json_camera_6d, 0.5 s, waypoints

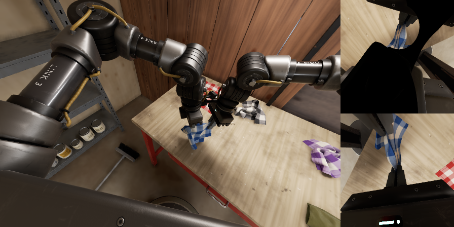R 179 56 585, -19 65 74, -17 -76 63, 4. L 94 48 552, 14 61 78, 17 76 -63, 2. Base. Camera 1445, 0 -64 -77
{"right": {"position": [0.179, 0.056, 0.585], "rotation": [-0.968, 0.007, -0.250, -0.167, -0.762, 0.626], "gripper": 0.004}, "left": {"position": [0.094, 0.048, 0.552], "rotation": [0.975, -0.221, -0.005, 0.169, 0.758, -0.630], "gripper": 0.002}, "base": [0.000, 0.000, 0.000]}

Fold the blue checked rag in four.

{"right": {"position": [0.180, 0.056, 0.584], "rotation": [-0.968, 0.006, -0.249, -0.166, -0.762, 0.626], "gripper": 0.001}, "left": {"position": [0.095, 0.048, 0.552], "rotation": [0.975, -0.220, -0.006, 0.168, 0.758, -0.630], "gripper": 0.000}, "base": [0.000, 0.000, -0.151]}
